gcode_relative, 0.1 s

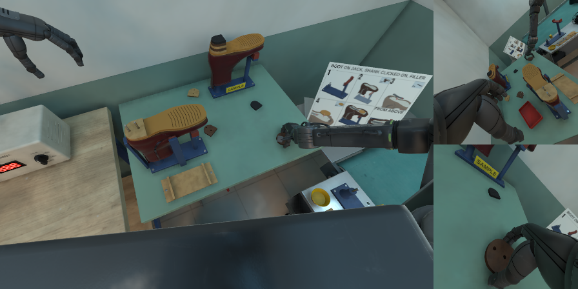R 483 -334 11, 1 0 -100, 97 -23 1, 64, tips 12 0 104, 20 76 105, 5 77 105, -8 34 56, -18 33 50. L 481 301 410, 0 0 -100, -45 89 0, 66, tips 13 0 105, 18 -79 105, 3 -79 105, -10 -79 102, -23 -79 90. Base. Head -5 61. Camera 118 -6 661, 49 -5 -87, -10 -100 0

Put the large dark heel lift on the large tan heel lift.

T1 G91 G1 X0.0 Y0.0 Z0.0 A0.0 B0.0 C0.0 S53.4
T1 M100 (thumb) 0.1 1.0 -0.4
T1 M100 (index) 0.0 -1.4 0.0
T2 G91 G1 X0.0 Y0.0 Z0.0 A0.0 B0.0 C0.0 S66.6
